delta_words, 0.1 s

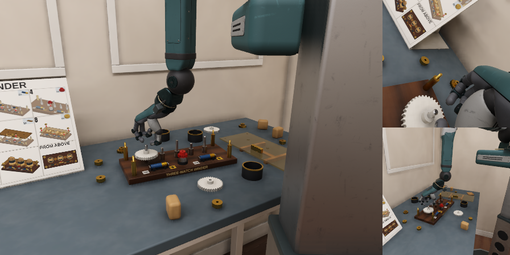R -134 312 796, -1 100 0, -83 -1 56, 14, tips 17 26 107, 17 67 108, 6 43 74. Base. Camera 385, 0 31 95, 100 -1 0

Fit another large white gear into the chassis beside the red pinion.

R right 10 up 7 away 47 cw 5t500500499i500500500m500500501 B500500500
